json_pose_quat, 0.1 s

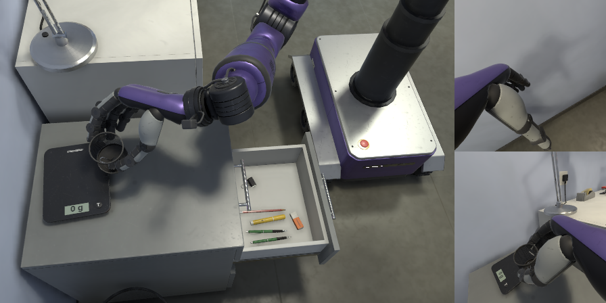R 494 -1007 739, 35 -64 -69, -77 -61 17, 72, tips 26 31 218, 36 129 220, 7 129 219, -22 123 213, -48 127 191. L 764 -26 954, 0 0 -100, -100 0 0, 168, tips 26 19 216, 37 -182 218, 7 -183 219, -22 -184 213, -49 -181 180. Camera 997 -813 1578, -49 10 -87, 11 99 5
{"right": {"position": [0.494, -1.007, 0.739], "rotation": [0.240, 0.841, -0.369, 0.314], "gripper": 0.072, "thumb": [0.026, 0.031, 0.218], "index": [0.036, 0.129, 0.220], "middle": [0.007, 0.129, 0.219], "ring": [-0.022, 0.123, 0.213], "little": [-0.048, 0.127, 0.191]}, "left": {"position": [0.764, -0.026, 0.954], "rotation": [0.000, 0.708, -0.707, 0.001], "gripper": 0.168, "thumb": [0.026, 0.019, 0.216], "index": [0.037, -0.182, 0.218], "middle": [0.007, -0.183, 0.219], "ring": [-0.022, -0.184, 0.213], "little": [-0.049, -0.181, 0.180]}}

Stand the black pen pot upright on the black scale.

{"right": {"position": [0.492, -1.059, 0.746], "rotation": [0.237, 0.811, -0.407, 0.346], "gripper": 0.058, "thumb": [0.027, 0.048, 0.215], "index": [0.036, 0.118, 0.218], "middle": [0.007, 0.122, 0.218]}, "left": {"rotation": [0.000, 0.708, -0.707, 0.000]}}
